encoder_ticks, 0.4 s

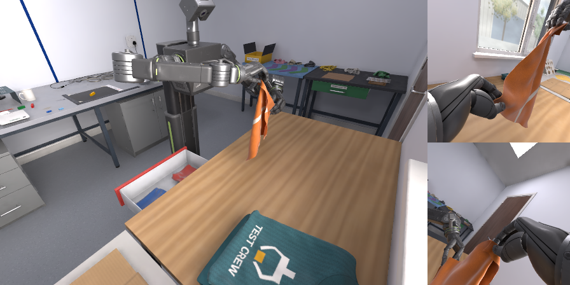R joints 121 63 -120 109 7 31 92, 503 -116 1191, 21 68 -70, 23 66 71, 0, tips 12 38 102, 17 49 105, 4 49 104, -11 45 102, -23 47 92. L joints 29 35 -30 114 69 -51 40, 499 36 1014, -13 -79 -60, -95 27 -15, 0, tips 13 -37 102, 18 -48 105, 3 -46 104, -11 -42 102, -23 -44 92. Torso joints 741. Base. Camera 863 -822 1412, -54 64 -54, 77 63 -3
3427,2767,681,3283,2130,2397,3100,0,12,38,102,17,49,105,4,49,104,-11,45,102,-23,47,92,2376,2451,1703,3345,2831,1466,2500,0,13,-37,102,18,-48,105,3,-46,104,-11,-42,102,-23,-44,92,741,0,0,2048

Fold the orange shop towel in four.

3488,2777,614,3340,2085,2278,3161,0,14,47,98,17,41,102,4,47,103,-11,45,102,-23,47,92,2413,2506,1714,3450,2653,1393,2589,0,14,-50,97,17,-38,101,3,-44,103,-11,-42,102,-23,-44,92,741,0,0,2048
